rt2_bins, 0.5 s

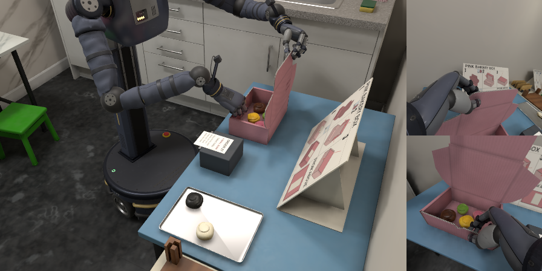R 552 36 66, -10 42 -90, 97 24 0, 2, tips 15 37 125, 24 54 125, 6 55 125, -10 40 66, -21 39 60. L 665 187 268, 34 -77 -54, -94 -24 -26, 3, tips 15 -36 125, 24 -55 126, 6 -53 125, -10 -41 66, -21 -39 60. Base. Camera 1228 -882 890, -53 56 -64, 75 67 -3

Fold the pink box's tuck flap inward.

0 128 128 128 128 128 128 255 130 148 119 126 120 124 127 120 124 128 128 125 129 128 126 123 127 127 137 94 127 255 131 105 118 125 140 123 127 135 123 128 128 125 129 128 125 128 128 128
